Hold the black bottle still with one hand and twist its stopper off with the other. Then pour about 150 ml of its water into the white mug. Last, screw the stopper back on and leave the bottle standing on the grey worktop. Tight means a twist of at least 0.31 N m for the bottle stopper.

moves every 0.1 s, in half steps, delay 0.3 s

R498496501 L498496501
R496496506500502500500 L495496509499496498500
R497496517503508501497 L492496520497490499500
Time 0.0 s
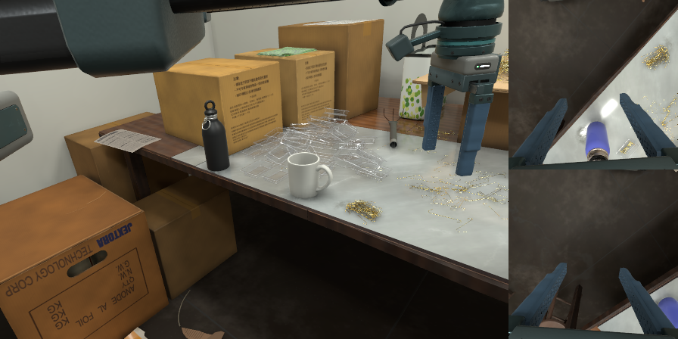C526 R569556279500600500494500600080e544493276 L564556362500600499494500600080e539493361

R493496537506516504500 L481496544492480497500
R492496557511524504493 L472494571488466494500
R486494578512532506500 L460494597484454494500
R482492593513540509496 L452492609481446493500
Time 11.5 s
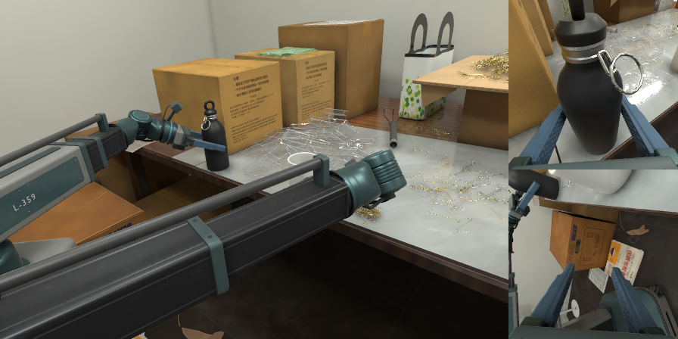C526 R504601407435556550549582471057e525566360 L466592492586542530533500406071e405566449

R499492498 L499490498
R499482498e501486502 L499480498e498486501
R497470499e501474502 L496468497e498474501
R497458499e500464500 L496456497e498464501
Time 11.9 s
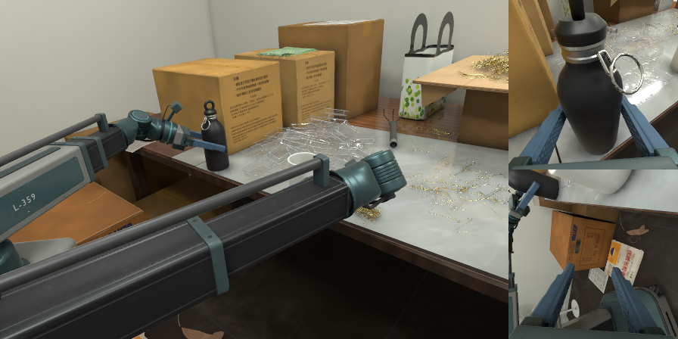C526 R504601407435557550549582471057e525565360 L466592492585542530533500406071e405565449

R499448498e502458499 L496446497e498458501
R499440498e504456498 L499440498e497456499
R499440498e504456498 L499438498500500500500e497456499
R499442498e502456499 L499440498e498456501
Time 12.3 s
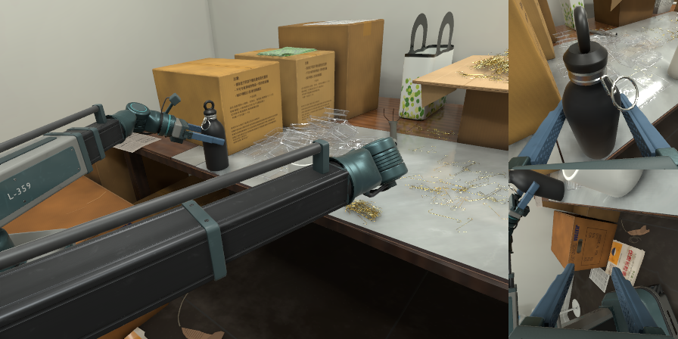C526 R504595407435557550549582471057e525560361 L465586492585542530533500406073e405560449

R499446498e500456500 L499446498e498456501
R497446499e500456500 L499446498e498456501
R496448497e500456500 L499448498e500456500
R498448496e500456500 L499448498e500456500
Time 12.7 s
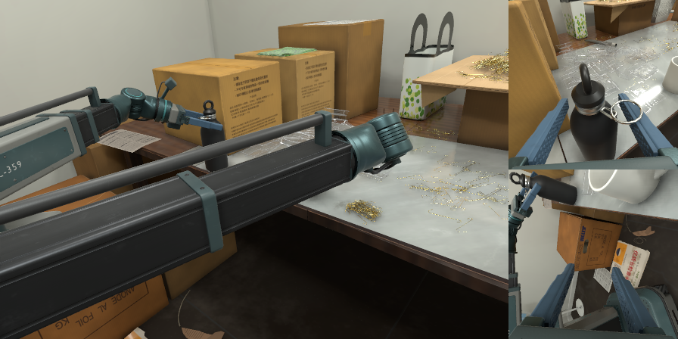C526 R504582407434555551548583472057e525547360 L465573492586540531533500406076e405547449

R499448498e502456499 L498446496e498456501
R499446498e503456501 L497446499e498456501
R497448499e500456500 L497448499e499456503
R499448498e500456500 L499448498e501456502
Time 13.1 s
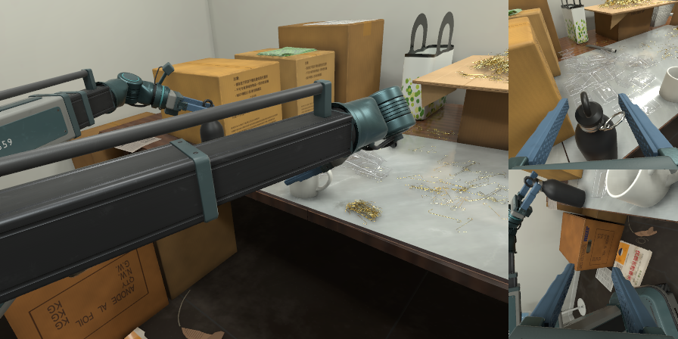C526 R504574407434555551548583472057e525540360 L466564492586540530533500406076e405540449

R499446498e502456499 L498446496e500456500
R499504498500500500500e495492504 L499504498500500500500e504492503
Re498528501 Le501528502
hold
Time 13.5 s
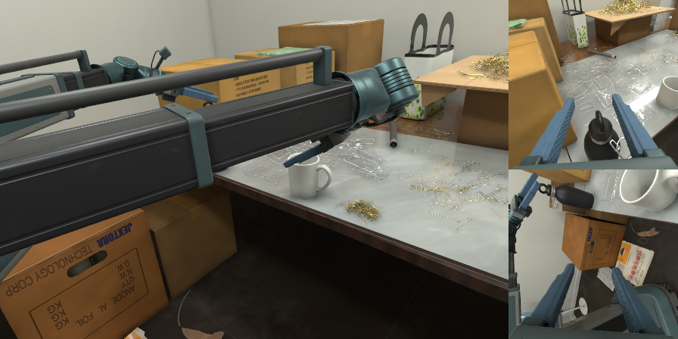C526 R504564407434555551548583472057e525530360 L466554492586540530533500406057e405530449

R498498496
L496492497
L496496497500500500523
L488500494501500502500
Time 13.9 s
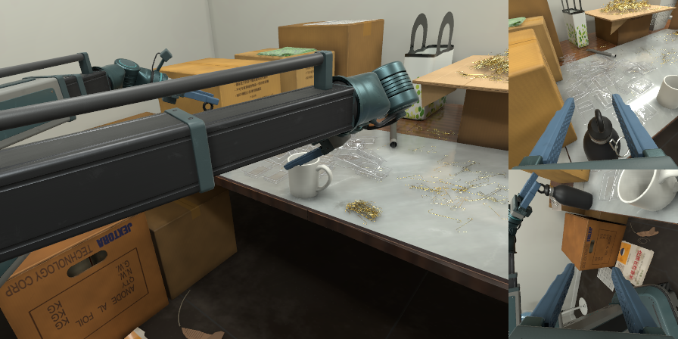C526 R504566407434555551548583472057e525531360 L466557492586541530533500406057e405531449

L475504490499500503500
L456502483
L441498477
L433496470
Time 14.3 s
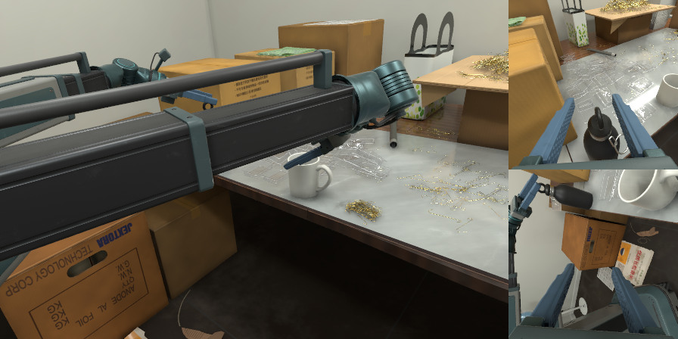C526 R504566407434555551548583472057e525531360 L463558492586542530533500406057e403531448

L434496467
L447498472
L461498479
L479498488
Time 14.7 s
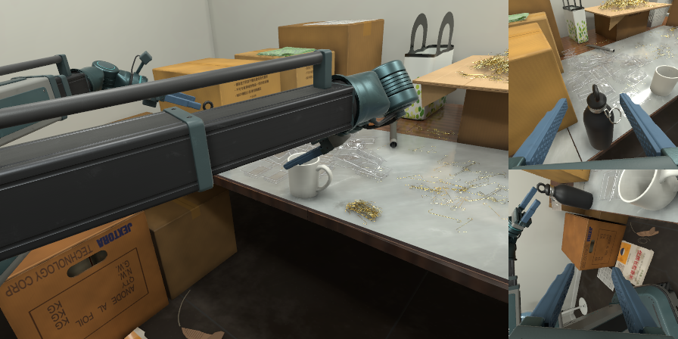C526 R504566407434555551548583472057e525531360 L450558486586542530533500406080e392531442

hold
hold
hold
hold
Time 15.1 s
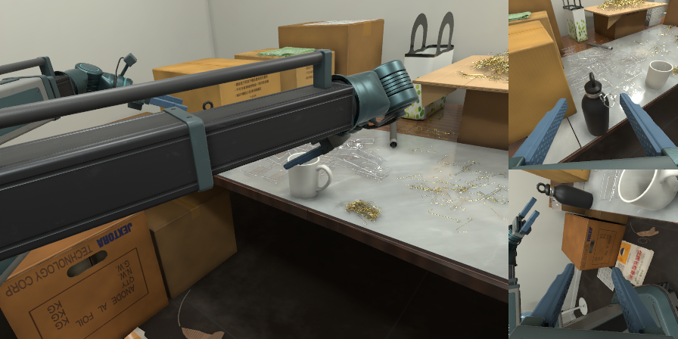C526 R504566407434555551548583472057e525531360 L444558483586542530533500406080e388531439

R499500498 L499500498
R499510498e500514500 L499510498e501514502
R499524498e500526500 L499524498e501526502
R497536499e498538501 L499538498e501538502
R497548499e496544502 L499548498e502544504
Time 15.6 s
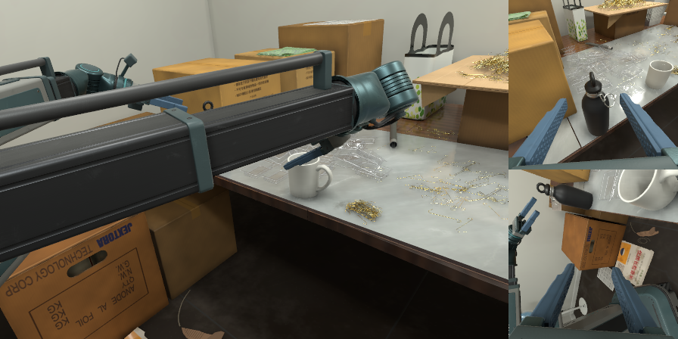C526 R504566407434555551548583472057e525531360 L445558483586542530533500406080e388531439

R499556498e495544504 L499556498e504544503
R499550498e496544502 L497550499502500499500e502544504
R499546498e498544501 L497546499e501544502
R499546498e498544501 L498546496e501544502
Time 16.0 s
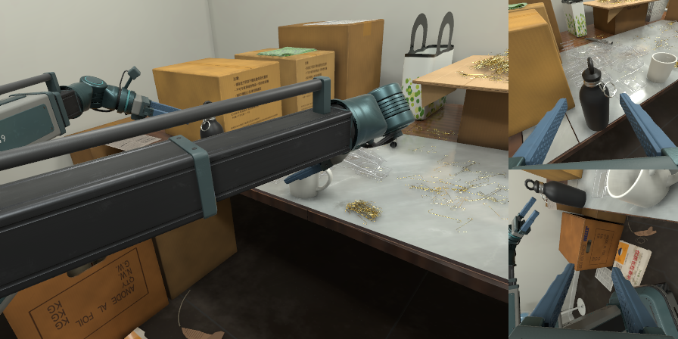C526 R504577407435557550549582471057e525541361 L445569483585544530533500406080e388541440

R499548498e498544501 L499546498e501544502
R499546498e498544501 L499544498e499544503
R497544499e498544501 L499544498e499544503
R499546498e498544501 L499546498e499544503
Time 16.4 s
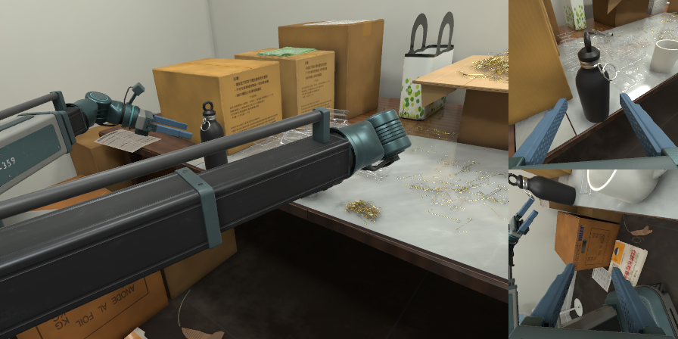C526 R504586407435557550549582471057e525549361 L445578483585544530533500406080e388549440

R499542498e500544500 L499542498e499544503
R499532498e503542496 L499530498e496542502
R499516498e501524497 L497516499e496524502
hold
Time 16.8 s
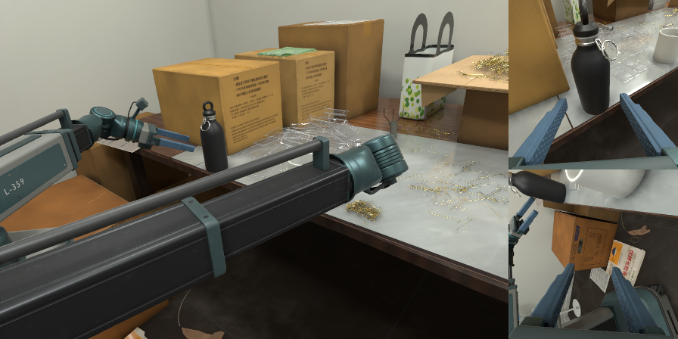C526 R504597407435556551549582471057e525561361 L445589483585543530533500406080e388561440

hold
hold
hold
L512496501500502500500
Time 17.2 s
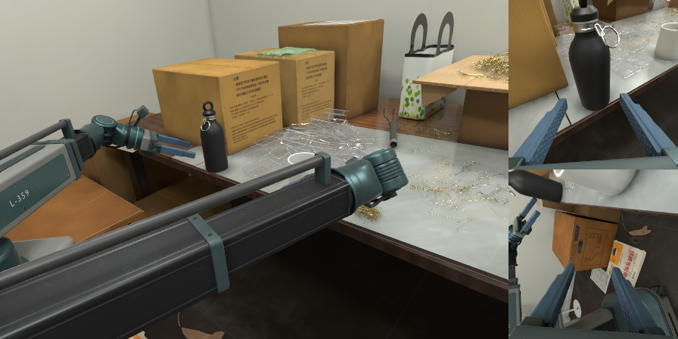C526 R504599407434555551548583472057e525565360 L444591483585542530533500406080e388565440

L525496506
L539498512
L550496516
L553496519
L552496517
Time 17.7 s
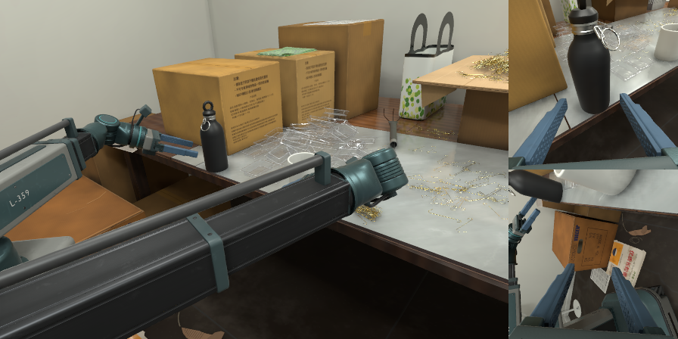C526 R504599407434555551548583472057e525565360 L447591484586542530533500405080e390565441

L544496514
L534496511
L522494505
L514494502
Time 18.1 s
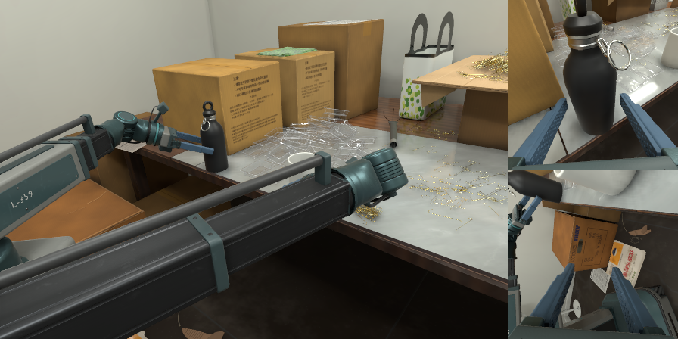C526 R504599407434555551548583472057e525565360 L460592489586542529532500405080e401565446

hold
hold
L497496499500500500477
hold
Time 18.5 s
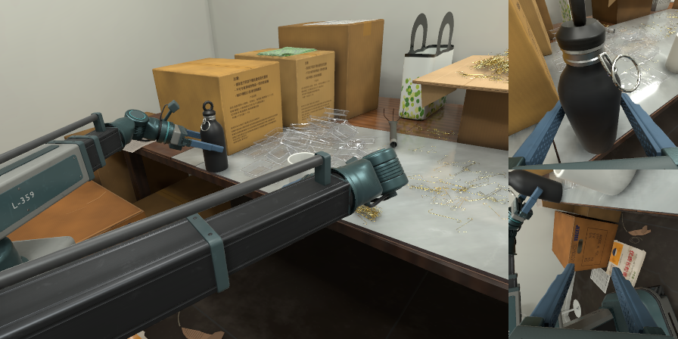C526 R504599407434555551548583472057e525565360 L465591490586542530532500405080e404565448

hold
hold
hold
hold
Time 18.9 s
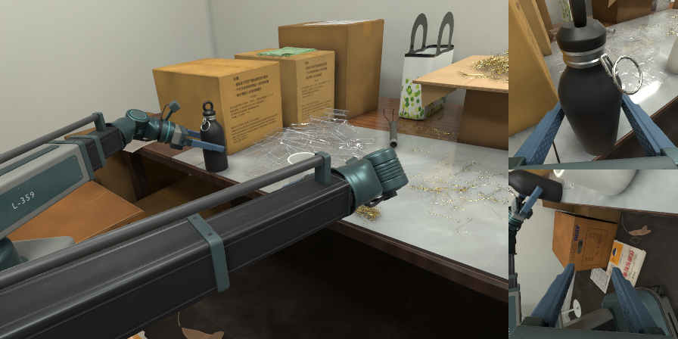C526 R504599407434555551548583472057e525565360 L465591491586542529532500405071e404565448

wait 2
R499494498 L499494498
R498486496e500490500 L499484498e500490500
R498474496e498476501 L499472498e500476500
R497460499e498464501 L498458496e500464500
R497452499e500458500 L496448497e497458499
